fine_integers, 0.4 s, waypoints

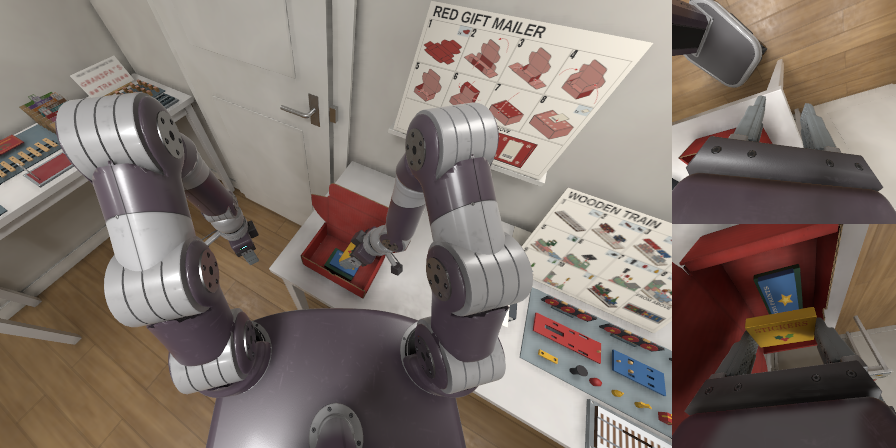R 348 -50 122, 23 38 -89, -85 53 1, 79. L 340 252 147, 0 0 -100, 87 50 0, 50. Base. Head 0 57. Camera 11 1 810, 54 0 -84, 0 -100 0
34788,-4977,12222,-13180,23839,3243,7921,33950,25211,14680,-15697,-27201,53,5025,0,0,0,-5,10002

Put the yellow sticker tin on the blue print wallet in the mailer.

35989,-2978,6022,-13286,23702,3293,7586,33944,25162,14702,-15694,-27196,55,5025,0,12,3,22,9900
